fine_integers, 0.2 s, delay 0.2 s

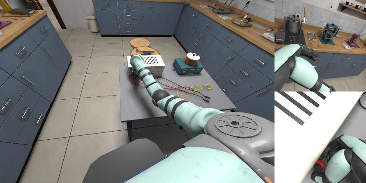R 645 -233 34, 38 50 -78, -20 -77 -60, 4, tips 13 26 91, 15 48 93, 5 38 52. L 483 362 543, 84 -24 -48, -21 -97 12, 81, tips 13 10 103, 18 -89 104, 3 -89 105. Base. Head -23 47. Camera 137 -31 586, 52 -27 -81, -39 -92 6
64464,-23340,3418,-24687,4181,-4086,362,1256,2648,9051,1527,4779,9308,545,3760,5249,48276,36181,54335,25338,-1863,14650,8060,1269,1029,10332,1783,-8900,10427,340,-8949,10526,0,0,0,-4056,8209

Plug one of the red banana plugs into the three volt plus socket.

64466,-23309,3386,-24694,4175,-4062,1655,1338,1828,9094,1426,5931,9157,545,3711,5699,48321,36219,54304,25339,-1860,14648,8060,1267,1025,10334,1784,-8896,10429,339,-8945,10527,4,-1,2,-4053,8181
